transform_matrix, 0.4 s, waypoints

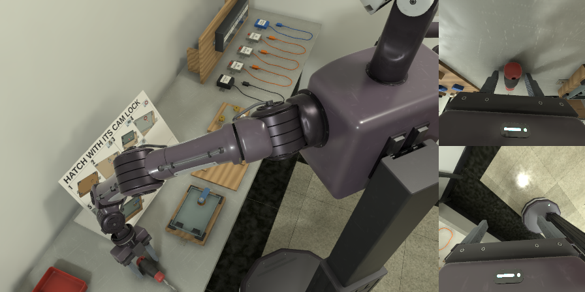R 375 -398 1038, 0 0 -100, -100 0 0, 110. L 160 554 879, -44 -24 -87, 47 -88 0, 58. Base. Camera -349 551 2025, 57 -27 -78, -42 -91 1
right matrix: 0.001 -1.000 0.003 0.375 -1.000 -0.001 0.001 -0.398 -0.001 -0.003 -1.000 1.038; gripper: 0.110
left matrix: 0.762 0.474 -0.442 0.160 0.410 -0.881 -0.237 0.554 -0.502 -0.001 -0.865 0.879; gripper: 0.058
base: 0.000 0.000 0.000

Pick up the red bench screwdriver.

right matrix: 0.001 -1.000 0.004 0.375 -1.000 -0.001 0.002 -0.398 -0.002 -0.004 -1.000 1.038
left matrix: 0.761 0.473 -0.443 0.160 0.410 -0.881 -0.238 0.553 -0.503 -0.001 -0.864 0.878; gripper: 0.004
